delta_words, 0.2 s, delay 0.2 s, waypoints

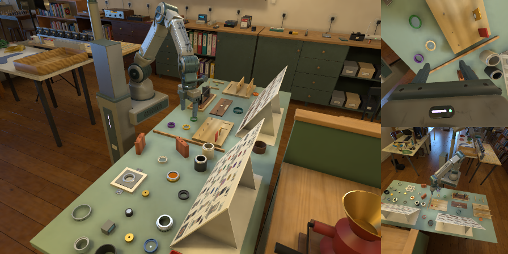R 2 541 976, 0 100 0, 64 0 -77, 74. Base. Camera 680, 1 54 84, 100 -2 0

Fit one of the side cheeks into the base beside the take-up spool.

R left 20 down 10 near 100 tipaway 0 open 15 B500500500
